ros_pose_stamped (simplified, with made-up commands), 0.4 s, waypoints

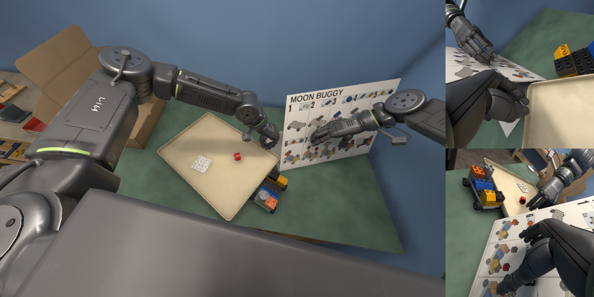R 486 -283 130, 0 0 -100, -12 99 0, 80, tips 13 -7 104, 18 85 106, 3 85 106, -11 86 102, -23 82 89. L 450 -74 100, 0 1 -100, -13 99 1, 0, tips 13 -35 104, 20 -47 105, 5 -47 105, -8 -34 52, -18 -34 47. Camera 121 14 579, 50 12 -86, 23 -97 0
right_pose: {position: {x: 0.4864, y: -0.2834, z: 0.1300}, orientation: {x: -0.058, y: 0.998, z: -0.001, w: 0.000}}
right_gripper: {position: 0.0798}
right_thumb: {thumb_x: 0.0131, thumb_y: -0.0071, thumb_z: 0.1043}
right_index: {index_x: 0.0177, index_y: 0.0853, index_z: 0.1055}
right_middle: {middle_x: 0.0032, middle_y: 0.0853, middle_z: 0.1057}
right_ring: {ring_x: -0.0106, ring_y: 0.0858, ring_z: 0.1022}
right_little: {little_x: -0.0226, little_y: 0.0824, little_z: 0.0886}
left_pose: {position: {x: 0.4501, y: -0.0738, z: 0.1003}, orientation: {x: -0.067, y: 0.998, z: 0.005, w: 0.001}}
left_gripper: {position: 0.0000}
left_thumb: {thumb_x: 0.0126, thumb_y: -0.0347, thumb_z: 0.1043}
left_index: {index_x: 0.0199, index_y: -0.0465, index_z: 0.1051}
left_middle: {middle_x: 0.0051, middle_y: -0.0466, middle_z: 0.1050}
left_ring: {ring_x: -0.0083, ring_y: -0.0345, ring_z: 0.0523}
left_little: {little_x: -0.0181, little_y: -0.0335, little_z: 0.0474}

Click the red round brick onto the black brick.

right_pose: {position: {x: 0.4693, y: -0.2899, z: 0.1365}, orientation: {x: -0.057, y: 0.998, z: -0.001, w: 0.000}}
right_gripper: {position: 0.0800}
right_thumb: {thumb_x: 0.0131, thumb_y: -0.0073, thumb_z: 0.1046}
right_index: {index_x: 0.0177, index_y: 0.0860, index_z: 0.1055}
right_middle: {middle_x: 0.0032, middle_y: 0.0855, middle_z: 0.1057}
right_ring: {ring_x: -0.0107, ring_y: 0.0860, ring_z: 0.1022}
right_little: {little_x: -0.0233, little_y: 0.0853, little_z: 0.0868}
left_pose: {position: {x: 0.4738, y: -0.0598, z: 0.0896}, orientation: {x: -0.293, y: 0.956, z: -0.003, w: -0.014}}
left_gripper: {position: 0.0278}
left_thumb: {thumb_x: 0.0126, thumb_y: -0.0191, thumb_z: 0.1043}
left_index: {index_x: 0.0201, index_y: -0.0595, index_z: 0.1054}
left_middle: {middle_x: 0.0051, middle_y: -0.0597, middle_z: 0.1049}
left_ring: {ring_x: -0.0083, ring_y: -0.0336, ring_z: 0.0547}
left_little: {little_x: -0.0182, little_y: -0.0335, little_z: 0.0490}
